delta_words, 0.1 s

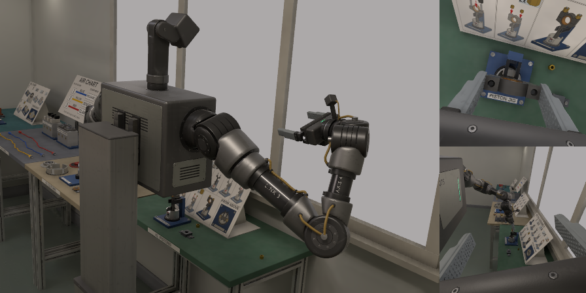R 242 301 1402, -57 7 82, 76 -33 56, 110. L -157 748 2057, 29 93 25, 66 0 -76, 70. Base. Camera 920, 2 26 96, 100 -6 0

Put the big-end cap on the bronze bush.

R right 0 L down 16 tipaway 0 close 10 B500500500
